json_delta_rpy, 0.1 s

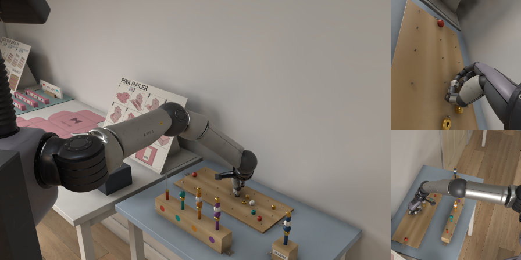R 536 -459 -1, 0 0 -100, 98 19 0, 8, tips 15 23 91, 15 51 92, 5 36 62, -8 34 55. Base. Camera -625 -527 764, 90 16 -41, 17 -99 -1

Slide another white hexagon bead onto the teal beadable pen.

{"arm": {"grip": 0.07, "thumb": {"thumb_x": 0.1, "thumb_y": -2.5, "thumb_z": -0.8}, "index": {"index_x": -0.9, "index_y": 2.1, "index_z": -1.8}}}
